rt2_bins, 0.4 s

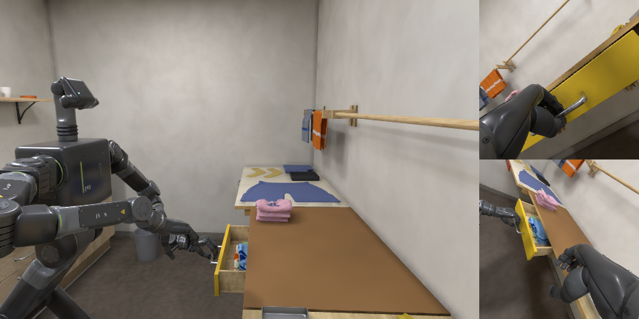R 426 -160 953, 12 13 -98, 69 70 18, 43, tips 15 18 125, 21 76 125, 3 75 126, -13 76 122, -27 78 110. L 473 232 721, 71 0 -71, -71 1 -71, 0, tips 16 -37 123, 21 -50 124, 5 -50 123, -12 -53 121, -28 -53 109. Base. Camera 660 -982 1390, -5 98 -18, 100 5 -1

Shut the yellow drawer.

0 128 128 128 128 128 128 142 128 128 128 128 128 128 128 128 128 128 128 128 128 128 128 158 128 128 128 128 128 255 128 128 128 128 128 128 128 128 128 128 128 128 128 128 128 128 128 128
